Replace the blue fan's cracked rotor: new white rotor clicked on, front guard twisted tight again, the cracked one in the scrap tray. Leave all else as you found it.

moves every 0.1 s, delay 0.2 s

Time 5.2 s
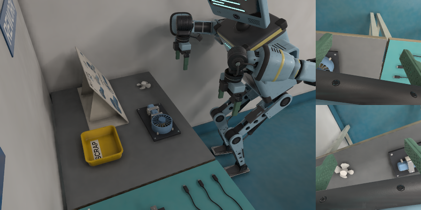C538 R530662540499600500525500403110e534637610 L571660450499600499526500403110e647618441

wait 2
L501500500
L502500499500499500500
L504501498501498500500
L505501497501497501500e506503499
L506502496501497501500e508501500
L507502496501496501500
L508502496502496501500
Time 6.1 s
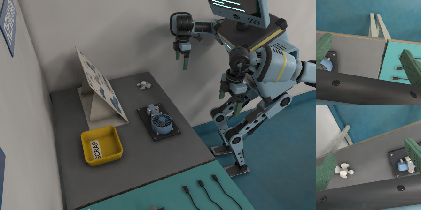C538 R530662540499600500525500403110e534637610 L573660449498600500529501404110e650619441

L509503496503495501500e510507498
L509504496503495501500e511505499
L509505497503495501500e511509498
L510506497503494501500e511511498
L510507498504494501500e512512498
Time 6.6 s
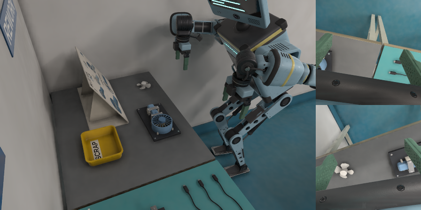C538 R530662540499600500525500403110e534637610 L577662447496600504536505407110e655622440

L509508500504495501500e510514497
L507509502505495501500e509515497
L506510504505495501500e508517497
L505510505506496501500e506518497
L503511507506496501500e505519497
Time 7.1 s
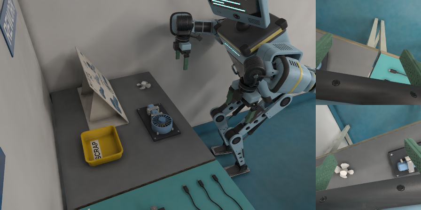C538 R530661540499600500525500403110e534637610 L582666446493599511546513412110e661630439

L501511510506497501500
L499511513506498501500e500520497
L498511515506498500500e497523496
L496510517506499500500e494522496
L494508519506501501500e491519496
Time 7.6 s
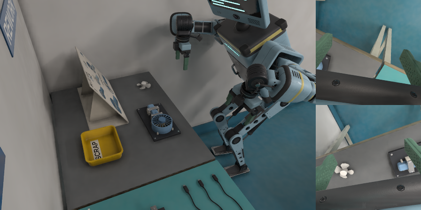C538 R530662540499600500525500403110e534637610 L583672451490597522551524417110e663641437

L493508521505502500500e490520497
L491506523505502500500
L490504524504503500500e481517497
L490503525503504500500e482507498
L490500527502504500500e482504498
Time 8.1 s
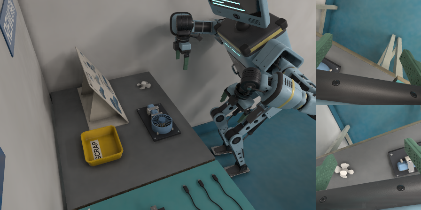C538 R530661540499600500525500403110e534637610 L580676462489594532550533420110e657653435

L490500528501505500500e477505499
L491498526500505500500e476503500
L492497525499505500500e478501500
L493497525498505499500e478498500
L494496525498505499500e477496501
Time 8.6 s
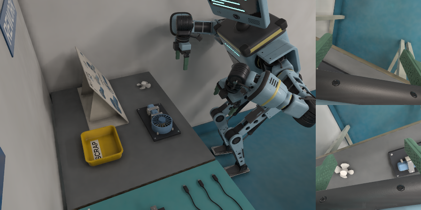C538 R530661540499600500525500403110e534637610 L574677476493593535543535417110e645656434

L495495523497506500500e478492502
L496495521495505500500e477491503
L497495519495504499500e479489503
L498496518494505499500e481486503
L499496515494504500500e483486504
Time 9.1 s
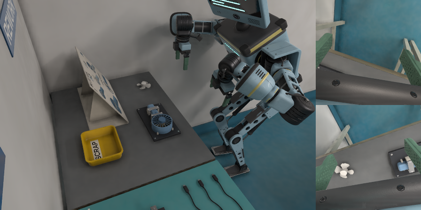C538 R530662540499600500525500403110e534637610 L571675489497595530535529411110e632653435

L500496513494503500500e485485504
L501496511493503500500e486484504
L501496510493503500500
L501496509494502500500e489484506
L501497507494501500500e492482505
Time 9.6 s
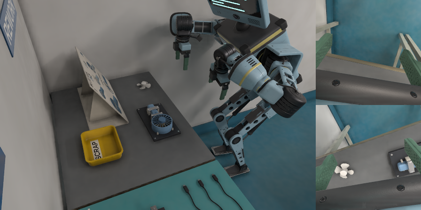C538 R530661540499600500525500403110e534637610 L570672497500599517528516405110e621644438

L501496505494501500500e492485505
L501497504495501500500e493487505
L501498503495501500500e496488503
L501498502496501500500
L501498502496500500500e497492502
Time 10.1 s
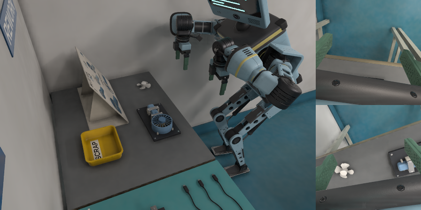C538 R530661540499600500525500403110e534637610 L571671500500600507526506404110e618637440

L501499501497500501500e499493502
Le501495501
L500500500499500500500
hold
hold
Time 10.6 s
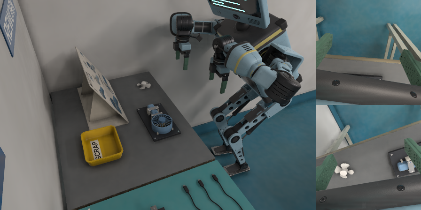C538 R530662540499600500525500403110e534637610 L571670501500600501526501403110e616633441

hold
B502502500
B504506501
B506510501
B509513501
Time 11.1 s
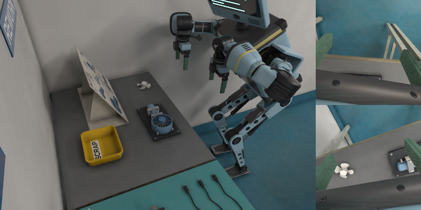C538 R530661539499600500525500403110e534637610 L571670501500600500526500403110e616632441

B511516502
B513519503
B515522503
B517525502
B519527503
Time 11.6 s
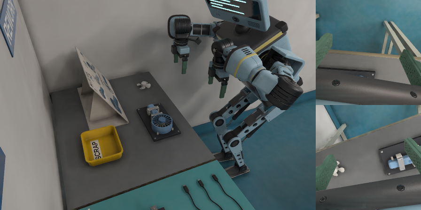C538 R527662527499600500526500404110e530637597 L568670489500600500527500404110e613632429

B520529503
L500500500 B521531504
B523534504
B524535504
B525537504
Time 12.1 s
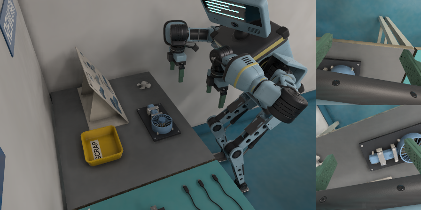C538 R521662509499600500527500404110e525637581 L563670471500600500528500404110e610632414

B526538504
B526538504
B527539505
B527539505
B527539504
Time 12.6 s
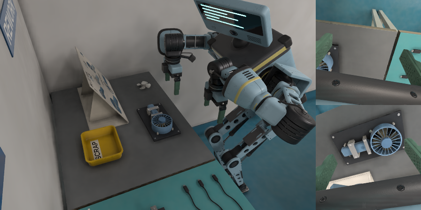C538 R514662483499600500529500404110e517637556 L557670446500600500529500404110e604632391

B526539504
B525538504
B525536504
B524535504
B523533504
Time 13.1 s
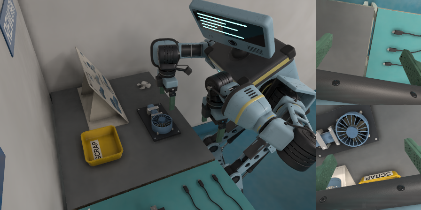C538 R508662457499600500530500405110e509637530 L551670421500600500531500405110e599632366

B521531504
B520529504
B518527503
B516524502
B514521502
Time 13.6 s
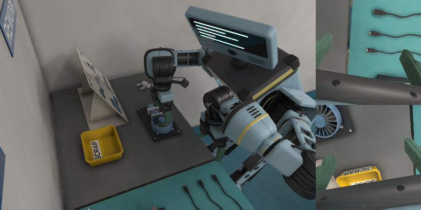C538 R502662433499600500532500405110e502637504 L546670398500600500532500405110e595632341

B512518502
B511515502
B508512502
B506509501
B504505500
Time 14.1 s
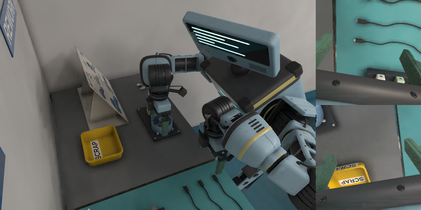C538 R500662422499600500533501405110e499637493 L544670387500600500533500406110e593632331

hold
hold
hold
hold
hold
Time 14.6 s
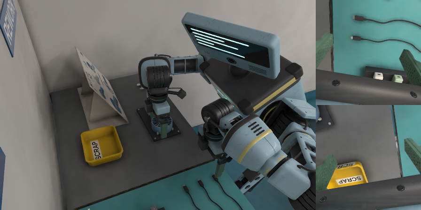C538 R499662420499600500533500405110e498637490 L543670385500600500533500406110e593632328

hold
hold
R499502510500500500460e495499513
R498504522500500500460e490494526 L499500501500501500460e501497500
R496506535500500500460e488489541 L496502510500507500460e490501503
R495508544500500500460e489485551 L493503519500514500460e480500507
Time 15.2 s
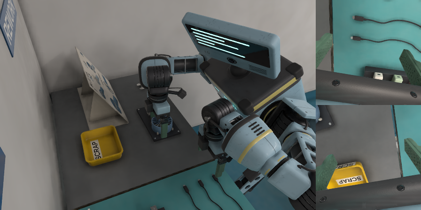C538 R499662421499600500533500405106e498637492 L543670384500600500533500406110e593632328

R495508549500500500469e493481557 L487504529500518500460
R495510552e497483559 L484506537500521500470
R495510553500500499500e499494558 L482507543500524500500
R494510553e500506555 L481507546500526500500
R494511554e503511554 L480507548501528500500
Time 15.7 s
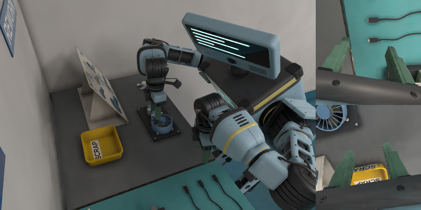C538 R497667445499600500533501405046e492629520 L538672397500600500507500400051e580631334

R494510553e507510552 L479507548501530500500
R495510553e511511553 L480508548501531500500
R495510553 L480507547501531501500
R494510554 L480507548500532501500
R494510553 L480507548500533501500
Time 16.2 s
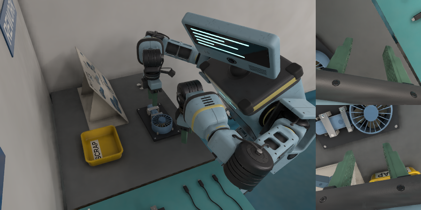C538 R493672474499600500533500406046e495634550 L526676422501600500454500411050e555630352

R495510553 L480508547501532500500
R495510553e530511545 L480508546501531500500e478506545
R494510553e533510542 L480508547501531501500e482504545
R494510552500500500500e535511538 L480508547501530501500e484505548
R495510549e534512534 L482508543500528501500
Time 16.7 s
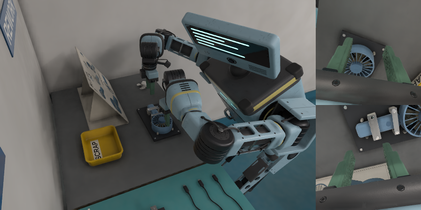C538 R490678504500600500533500406046e507642576 L515680448501600500411501454050e539634376

R495509545e532509527 L483508538500527501500
R496508539 L486508532501525501500
R497506532 L488509525501523501500e496513528
R497504524 L492511515500520501500
R498504518 L497513507500516500500
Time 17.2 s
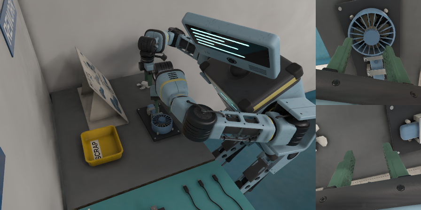C538 R487683530500600500533500406046e525647594 L505684471500600500400500505050e533638400

R499502510 L499509502501509500500
hold
hold
hold
L501501493
